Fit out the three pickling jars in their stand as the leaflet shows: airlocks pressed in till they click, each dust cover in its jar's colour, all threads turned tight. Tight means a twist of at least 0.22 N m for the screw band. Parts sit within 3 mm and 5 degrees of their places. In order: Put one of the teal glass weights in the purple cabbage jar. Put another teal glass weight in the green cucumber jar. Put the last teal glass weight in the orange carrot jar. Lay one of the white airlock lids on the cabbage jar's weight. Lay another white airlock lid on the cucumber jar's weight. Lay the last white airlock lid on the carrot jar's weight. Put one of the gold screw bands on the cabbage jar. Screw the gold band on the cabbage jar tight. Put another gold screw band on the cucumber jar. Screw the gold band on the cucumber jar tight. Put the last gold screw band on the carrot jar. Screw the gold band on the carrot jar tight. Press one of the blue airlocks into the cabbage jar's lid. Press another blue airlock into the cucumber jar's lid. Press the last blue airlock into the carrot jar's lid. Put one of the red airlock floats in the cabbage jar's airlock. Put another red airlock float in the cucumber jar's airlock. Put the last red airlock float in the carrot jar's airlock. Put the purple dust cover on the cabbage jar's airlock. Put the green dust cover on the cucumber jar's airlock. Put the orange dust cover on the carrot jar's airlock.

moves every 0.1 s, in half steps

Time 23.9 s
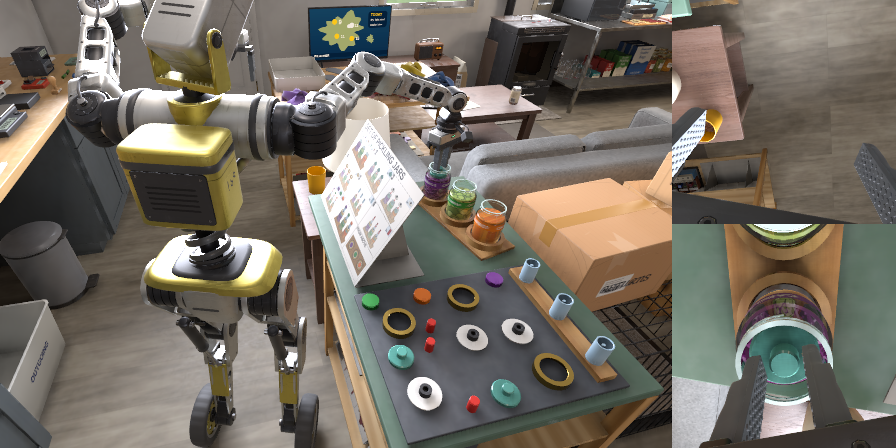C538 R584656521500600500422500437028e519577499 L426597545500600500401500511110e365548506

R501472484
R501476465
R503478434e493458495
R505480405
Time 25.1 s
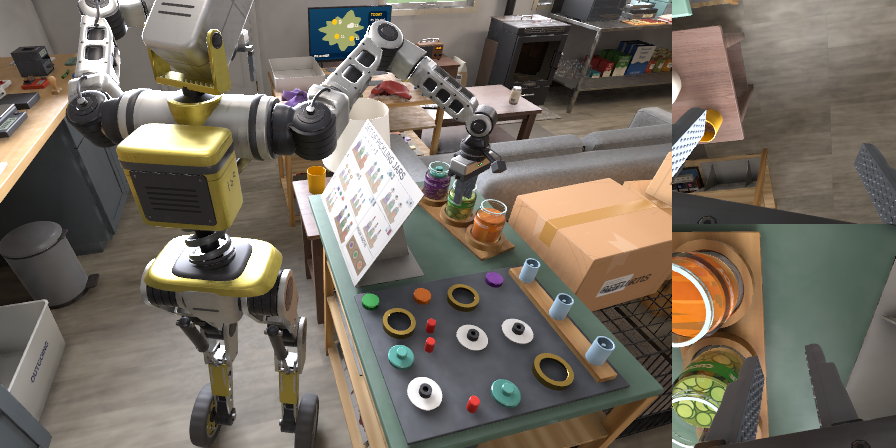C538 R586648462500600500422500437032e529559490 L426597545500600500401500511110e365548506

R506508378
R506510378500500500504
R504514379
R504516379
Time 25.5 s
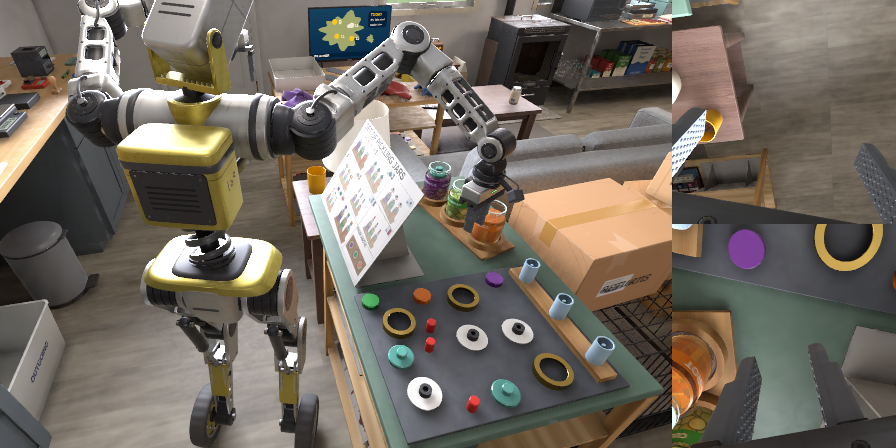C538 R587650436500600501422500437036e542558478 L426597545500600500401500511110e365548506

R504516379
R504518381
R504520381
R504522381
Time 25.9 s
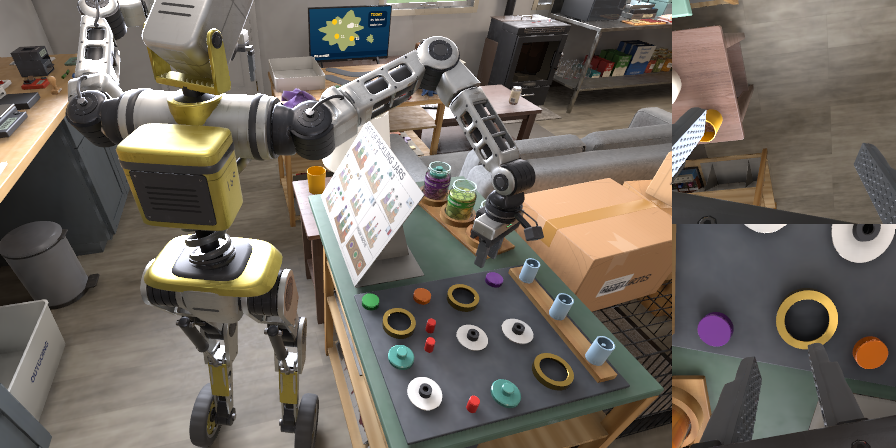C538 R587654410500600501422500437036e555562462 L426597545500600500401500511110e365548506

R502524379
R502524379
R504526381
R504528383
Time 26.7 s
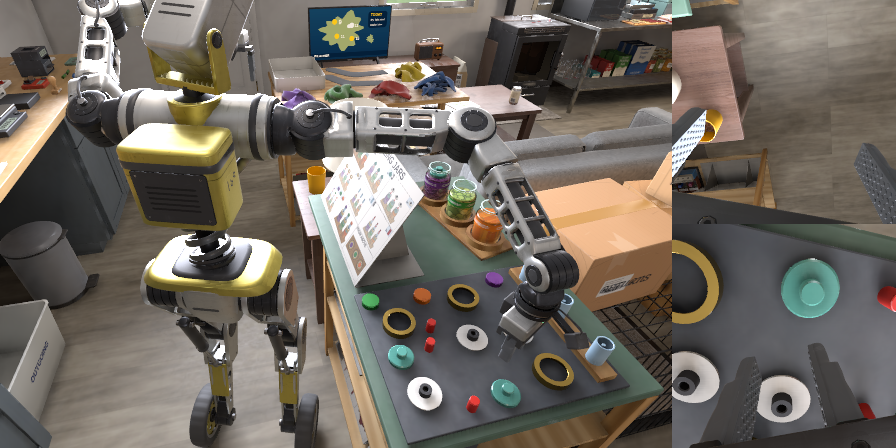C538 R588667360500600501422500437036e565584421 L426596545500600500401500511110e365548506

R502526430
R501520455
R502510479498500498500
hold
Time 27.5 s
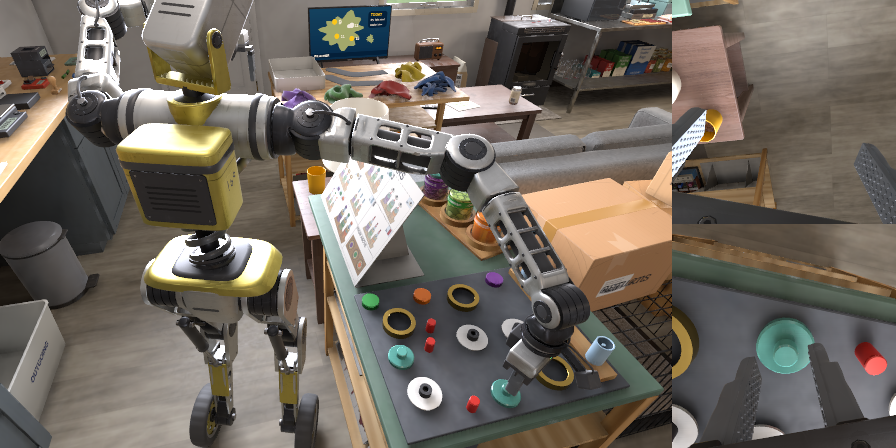C538 R588671349500600500422500437036e562590411 L426597545500600500401500511110e365548506

R494536509
R495534507
R497532505
R498528502
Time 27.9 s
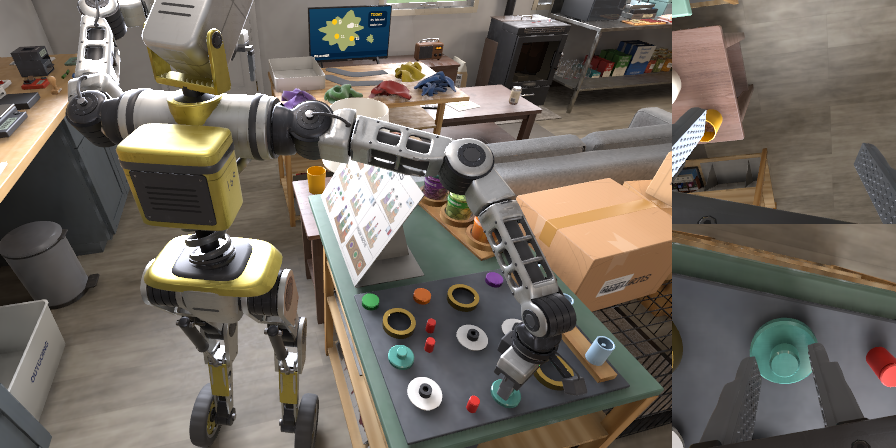C538 R586680351500600500422500437036e562592410 L426596545500600500401500511110e365548506

R500516500
hold
hold
R498500500500500500464
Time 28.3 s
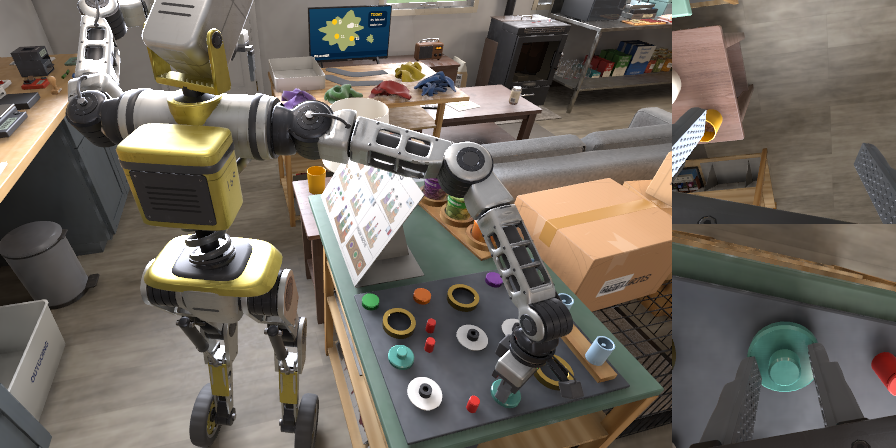C538 R586682351500600500422500437036e562593409 L426597545500600500401500511110e365548506

hold
hold
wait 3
R502488500
R501476504
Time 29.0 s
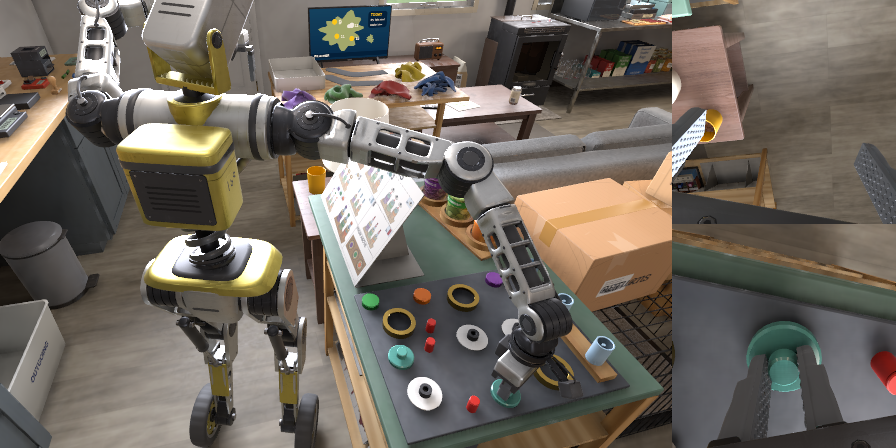C538 R586681351500600500422500437021e562592410 L426596545500600500401500511110e365548506

R501470516
R501472533
R501468563
R502464589
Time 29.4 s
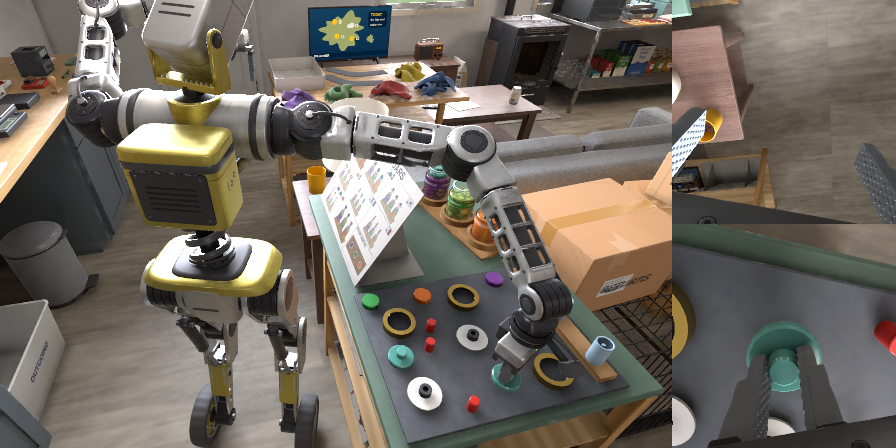C538 R587675358501600500422500437021e564586418 L426596545500600500401500511110e365548506

R504460607
R503460614
R502460618
R504462618
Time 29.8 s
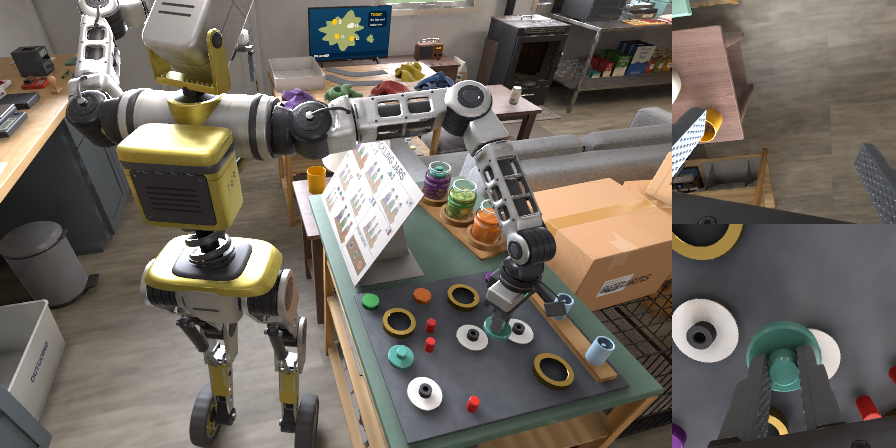C538 R587666382501600500422500437021e564572438 L426596545500600500401500511110e365548506

R504464618
R504466618
R504466618
R506466617
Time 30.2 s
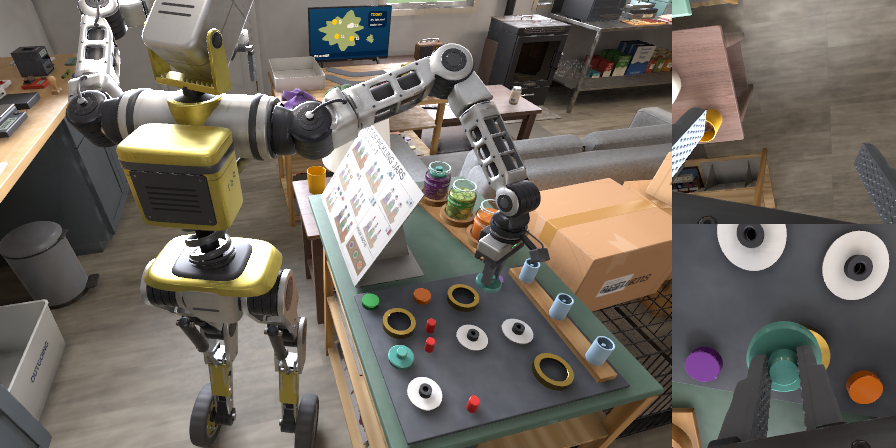C538 R589659407500600499422500437021e557561456 L426596545500600500401500511110e365548506

R506468619
R506470619
R506470619
R508470619
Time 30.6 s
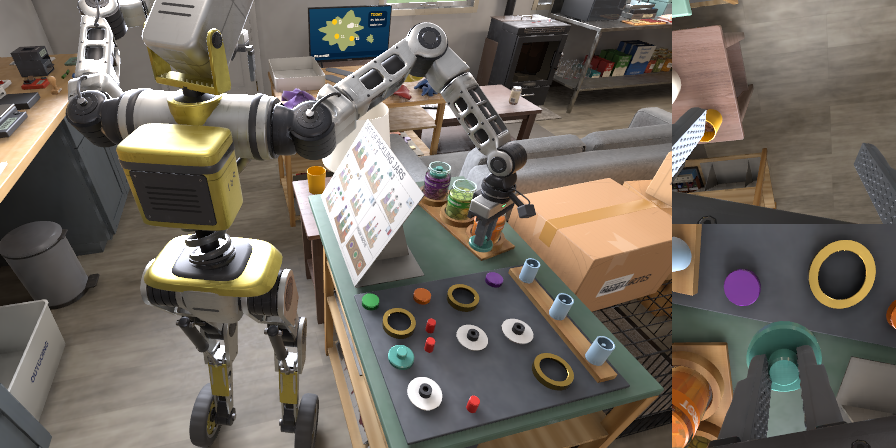C538 R590652433500600499422500437021e546556472 L426597545500600500401500511110e365548506

R510472618
R508474619
R509474621
R510476620
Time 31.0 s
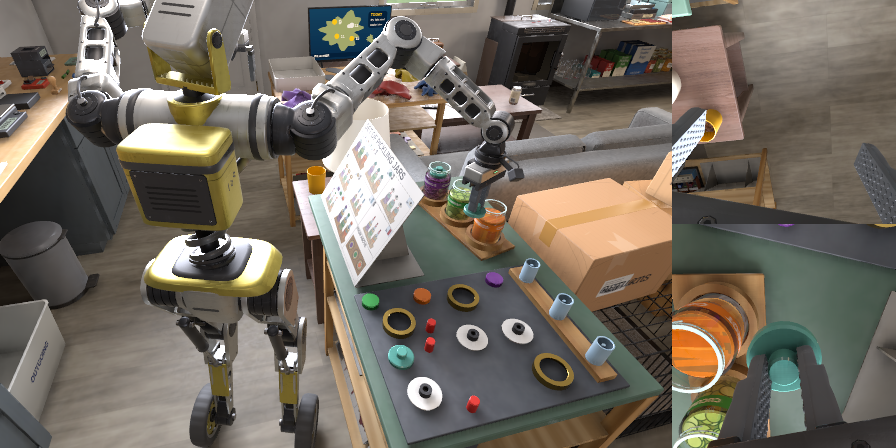C538 R592647458500600499422500437021e535556484 L426597545500600500401500511110e365548506

R512478620
R514482618
R513488614
R513494602
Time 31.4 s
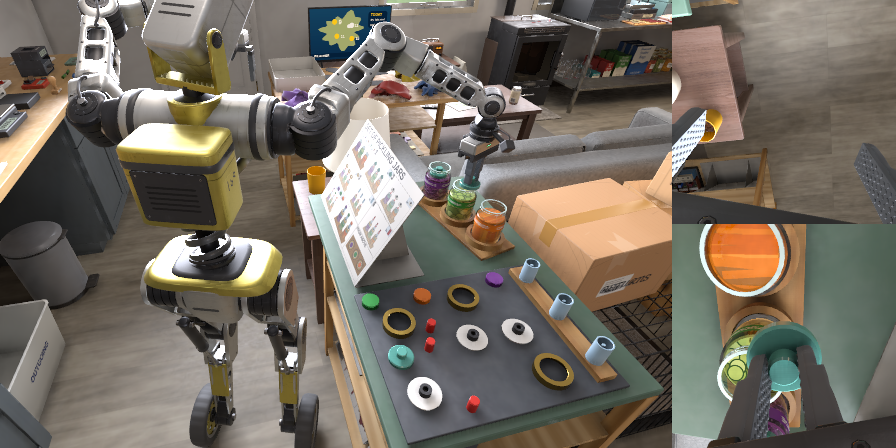C538 R595643483500600499422499437021e529560491 L426597545500600500401500511110e365548506

R511500575
R509506545
R506506519
hold
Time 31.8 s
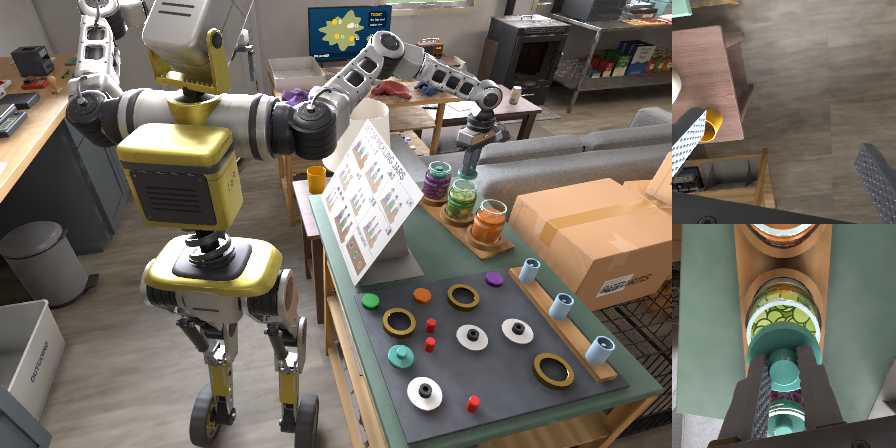C538 R597644495500600500422500437021e529565492 L426597545500600500401500511110e365548506

R500500500
hold
R500502500
R500518498
R500536498
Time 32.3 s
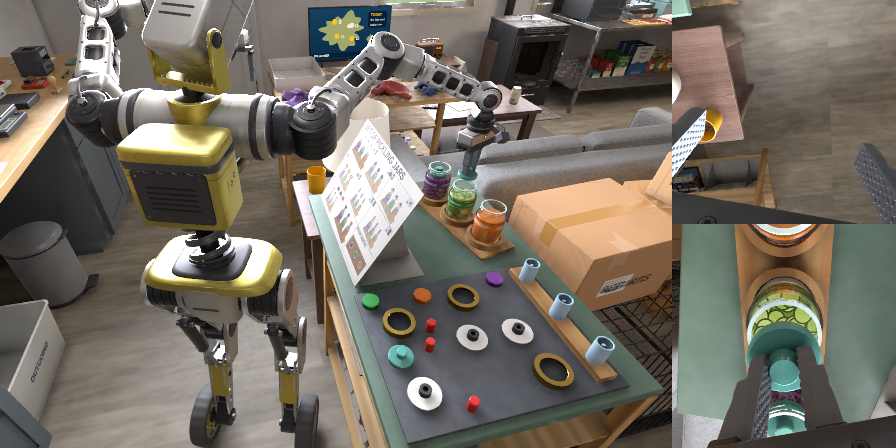C538 R597645495500600500422500437021e529566492 L426596545500600500401500511110e365548506

R502540498
R500538500
R500534500
R500532500
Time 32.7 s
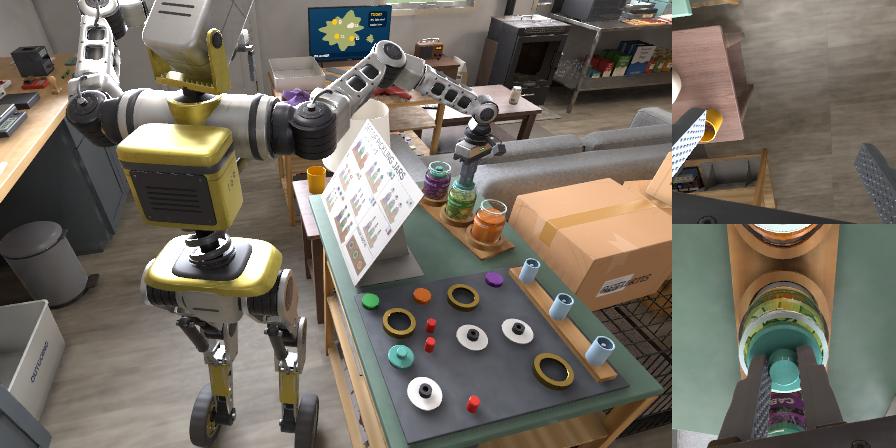C538 R597653495500600500422500437021e530570492 L426597545500600500401500511110e365548506

R500530500
R500528500
R500516500
hold
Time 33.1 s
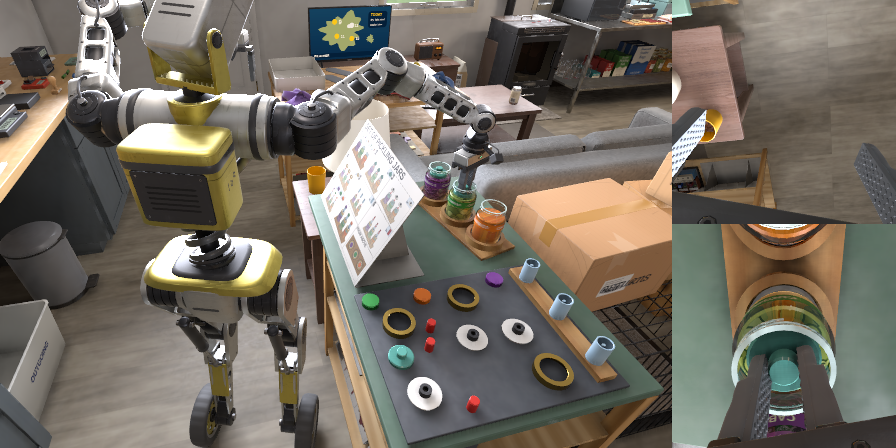C538 R597659495500600500422500437021e532574492 L426597545500600500401500511110e365548506

R500500500
hold
R500500500500500500510
R500500500500500500507
hold
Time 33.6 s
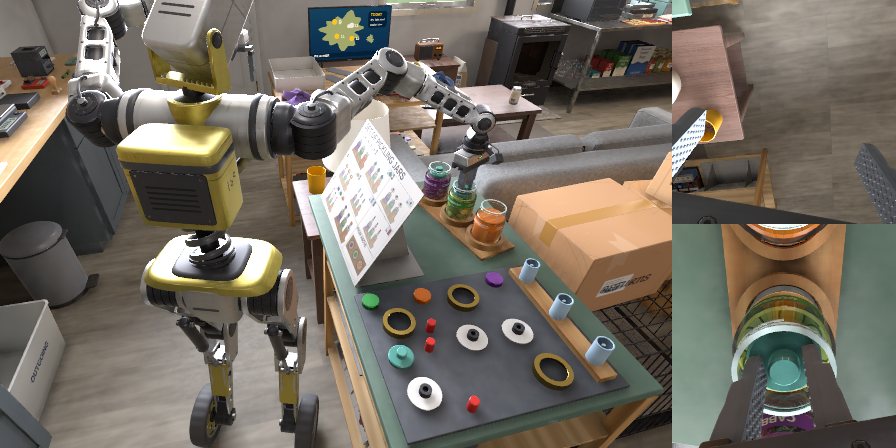C538 R597659495500600500422500437028e532574492 L426597545500600500401500511110e365548506

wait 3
R500490500
R500480500
R500472500
R499470496
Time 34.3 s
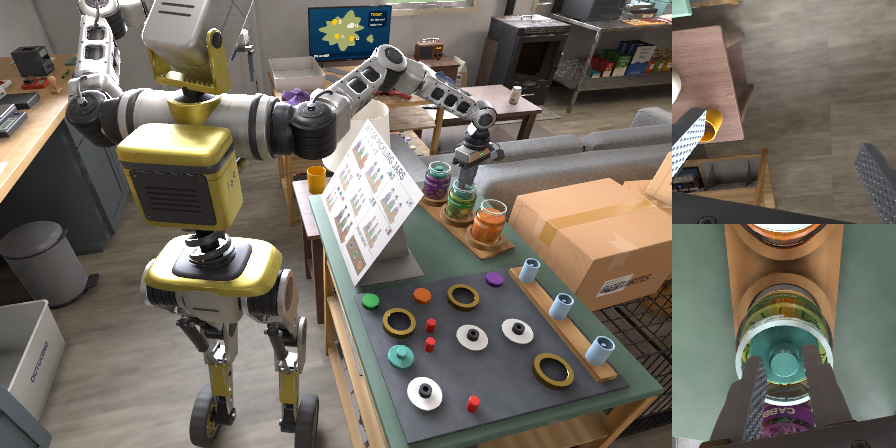C538 R597656494500600500422500437028e531572492 L426597545500600500401500511110e365548506

R498472482
R496476460
R489478429
R484480401500500500503e505454483
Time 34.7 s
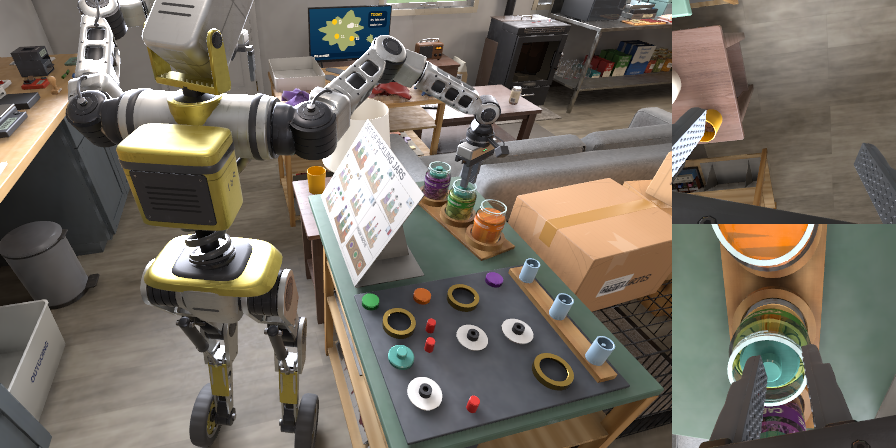C538 R596650486500600500422500437028e530566492 L426597545500600500401500511110e365548506

R476486382
R470494375
R466498376
R462502377498500500503
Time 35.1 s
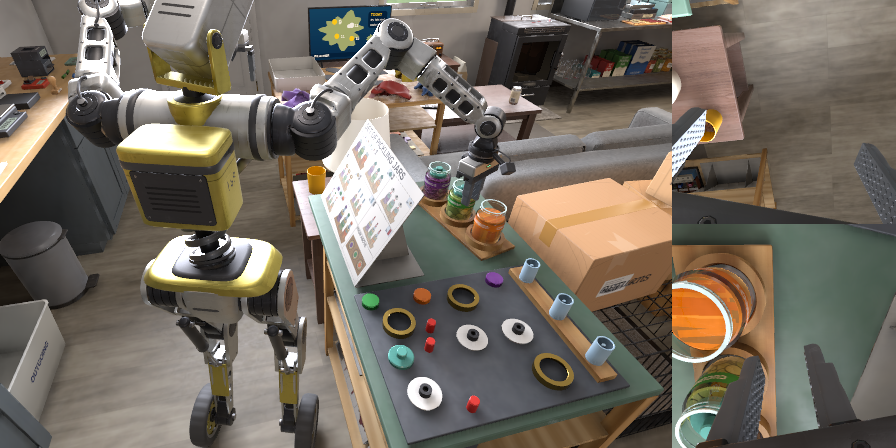C538 R590648460500600500422501437031e533556486 L426597545500600500401500511110e365548506

R459508378
R457512380
R453514381
R450516384500500500503
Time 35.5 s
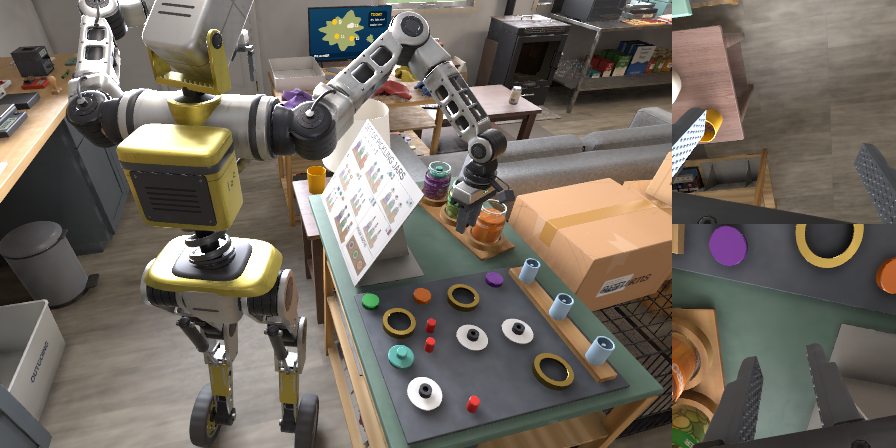C538 R580650435500600500422500437034e540552477 L426597545500600500401500511110e365548506

R446518385
R444522387
R443526389
R441528390
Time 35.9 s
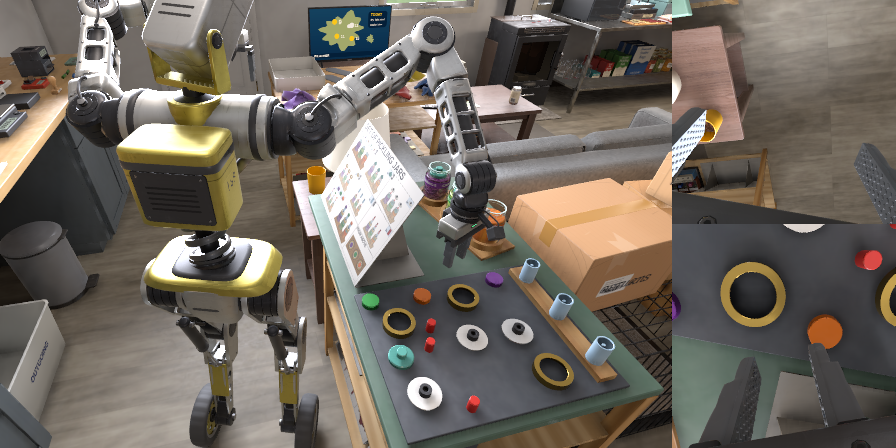C538 R568655410501600500422501438037e551553462 L426597545500600500401500511110e365548506

R437530392
R435532395
R434534395
R432538400
